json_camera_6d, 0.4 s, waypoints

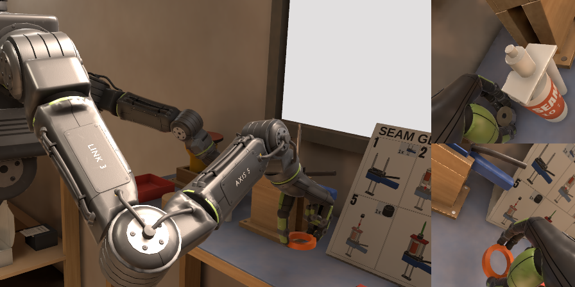R 159 171 932, -3 97 23, 87 -9 49, 50, tips 15 12 124, 24 76 125, 6 78 126, -10 43 56, -22 42 51. L 27 148 1287, -3 97 25, -99 0 -12, 25, tips 15 -25 124, 24 -64 125, 6 -65 125, -10 -43 56, -22 -42 51. Base. Camera 465, 4 -97 -24
{"right": {"position": [0.159, 0.171, 0.932], "rotation": [-0.493, -0.219, 0.842, 0.869, -0.090, 0.486], "gripper": 0.050, "thumb": [0.015, 0.012, 0.124], "index": [0.024, 0.076, 0.125], "middle": [0.006, 0.078, 0.126], "ring": [-0.010, 0.043, 0.056], "little": [-0.022, 0.042, 0.051]}, "left": {"position": [0.027, 0.148, 1.287], "rotation": [0.116, 0.249, -0.961, -0.993, -0.004, -0.121], "gripper": 0.025, "thumb": [0.015, -0.025, 0.124], "index": [0.024, -0.064, 0.125], "middle": [0.006, -0.065, 0.125], "ring": [-0.010, -0.043, 0.056], "little": [-0.022, -0.042, 0.051]}, "base": [0.000, 0.000, 0.000]}

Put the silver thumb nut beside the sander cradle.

{"right": {"position": [0.159, 0.171, 0.932], "rotation": [-0.493, -0.219, 0.842, 0.869, -0.091, 0.486], "gripper": 0.035, "thumb": [0.016, 0.026, 0.123], "index": [0.023, 0.069, 0.125], "middle": [0.006, 0.071, 0.124], "ring": [-0.011, 0.043, 0.055], "little": [-0.022, 0.042, 0.051]}, "left": {"position": [0.028, 0.136, 1.285], "rotation": [0.110, 0.250, -0.962, -0.993, -0.008, -0.115], "gripper": 0.047, "thumb": [0.015, -0.015, 0.124], "index": [0.024, -0.077, 0.125], "middle": [0.006, -0.077, 0.125], "ring": [-0.010, -0.040, 0.059], "little": [-0.021, -0.039, 0.054]}, "base": [0.000, 0.000, 0.000]}
